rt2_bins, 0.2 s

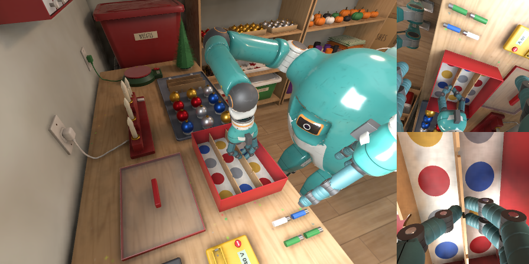R 411 27 48, -13 -1 -99, -99 1 13, 0, tips 0 -9 145, 12 8 147, -12 9 146. L 370 252 221, 9 -24 -97, 95 33 1, 126, tips 0 75 145, 12 -74 147, -12 -74 147. Base. Camera 655 364 534, -20 -70 -69, -95 30 -4

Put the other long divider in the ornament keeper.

0 128 128 128 128 128 128 243 128 125 128 128 130 128 128 130 128 128 128 128 128 128 128 0 128 128 128 128 128 128 128 128 128 128 128 128
